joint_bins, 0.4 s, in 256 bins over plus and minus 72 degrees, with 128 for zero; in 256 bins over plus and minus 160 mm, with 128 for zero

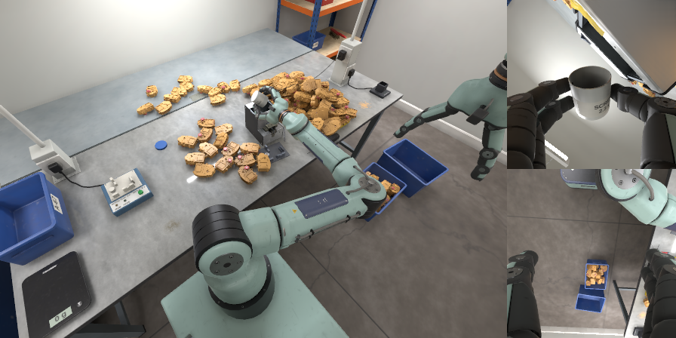R joints -39 43 -7 59 -47 109 -91, 592 51 432, 0 0 -100, 0 100 0, 152, tips 0 -92 177, 15 90 178, -15 90 178. L joints -19 106 -101 101 -138 -7 -162, 580 711 208, 12 98 -15, -69 -3 -73, 50, tips 0 36 176, 15 -36 178, -15 -36 178. Torso joints 500. Camera 16 58 827, 37 47 -80, 78 -62 0

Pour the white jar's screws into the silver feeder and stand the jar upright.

128 128 128 128 128 128 128 255 128 128 128 128 128 128 128 128 128 121 102 143 145 124 149 151 59 128 130 129 128 126 128 128 127 128 128
